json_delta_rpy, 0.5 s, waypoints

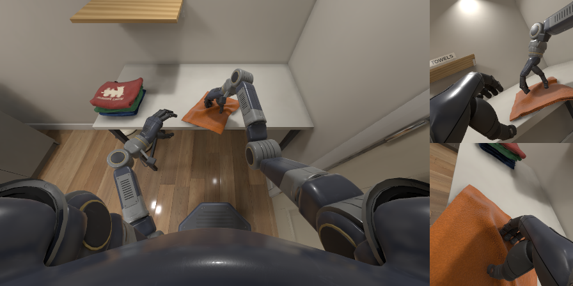R 634 2 20, 0 0 -100, 50 87 0, 61, tips 16 10 125, 20 89 126, 4 82 125, -12 81 121, -28 83 109. L 479 184 83, 59 -48 -64, -64 21 -74, 70, tips 15 -4 124, 21 -89 125, 4 -89 125, -13 -90 121, -28 -91 109. Base. Head 0 60. Camera 99 0 584, 50 0 -87, 0 -100 0

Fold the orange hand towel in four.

{"right": {"position": {"x": -2.0, "y": 6.0, "z": -2.0}, "rotation": {"roll": 0.0, "pitch": 0.0, "yaw": 12.4}, "thumb": {"thumb_x": -1.0, "thumb_y": 0.0, "thumb_z": -1.0}, "index": {"index_x": 0.6, "index_y": 0.4, "index_z": -0.1}, "middle": {"middle_x": 0.0, "middle_y": -0.5, "middle_z": 0.0}, "ring": {"ring_x": 0.0, "ring_y": -0.2, "ring_z": 0.0}, "little": {"little_x": 0.0, "little_y": -0.6, "little_z": 0.0}}, "left": {"position": {"x": 0.1, "y": 0.3, "z": -0.5}, "thumb": {"thumb_x": -0.1, "thumb_y": 0.5, "thumb_z": -0.4}, "index": {"index_x": 0.0, "index_y": -0.2, "index_z": 0.0}, "middle": {"middle_x": 0.0, "middle_y": -0.2, "middle_z": 0.0}, "ring": {"ring_x": 0.0, "ring_y": -0.1, "ring_z": 0.3}, "little": {"little_x": 0.1, "little_y": -0.3, "little_z": 0.1}}, "base": {"forward": -0.3, "left": 0.0, "turn_left": 0.0}, "head": {"pan": -0.1, "tilt": -0.1}}
